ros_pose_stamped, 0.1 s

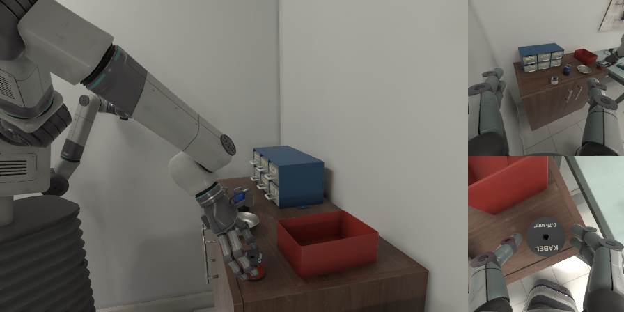R 270 -691 37, 20 -45 -87, -92 -40 0, 77, tips 0 -48 146, 12 47 147, -12 47 147. L 548 -36 318, 35 -90 -27, -93 -36 -1, 126, tips 0 75 145, 12 -74 147, -12 -74 147. Camera -167 -975 376, 79 57 -21, 57 -82 -5
right_pose: {position: {x: 0.2700, y: -0.6909, z: 0.0367}, orientation: {x: 0.809, y: -0.528, z: 0.216, w: 0.139}}
right_gripper: {position: 0.0773}
right_thumb: {thumb_x: 0.0000, thumb_y: -0.0477, thumb_z: 0.1457}
right_index: {index_x: 0.0115, index_y: 0.0466, index_z: 0.1471}
right_middle: {middle_x: -0.0115, middle_y: 0.0469, middle_z: 0.1467}
left_pose: {position: {x: 0.5485, y: -0.0360, z: 0.3182}, orientation: {x: 0.654, y: -0.454, z: 0.502, w: 0.337}}
left_gripper: {position: 0.1261}
left_thumb: {thumb_x: 0.0000, thumb_y: 0.0752, thumb_z: 0.1454}
left_index: {index_x: 0.0115, index_y: -0.0741, index_z: 0.1465}
left_middle: {middle_x: -0.0115, middle_y: -0.0741, middle_z: 0.1465}

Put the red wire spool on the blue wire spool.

right_pose: {position: {x: 0.2701, y: -0.6910, z: 0.0296}, orientation: {x: 0.809, y: -0.528, z: 0.216, w: 0.140}}
right_gripper: {position: 0.0779}
right_thumb: {thumb_x: 0.0000, thumb_y: -0.0479, thumb_z: 0.1457}
right_index: {index_x: 0.0115, index_y: 0.0470, index_z: 0.1469}
right_middle: {middle_x: -0.0115, middle_y: 0.0473, middle_z: 0.1467}
left_pose: {position: {x: 0.5484, y: -0.0360, z: 0.3180}, orientation: {x: 0.654, y: -0.454, z: 0.503, w: 0.337}}
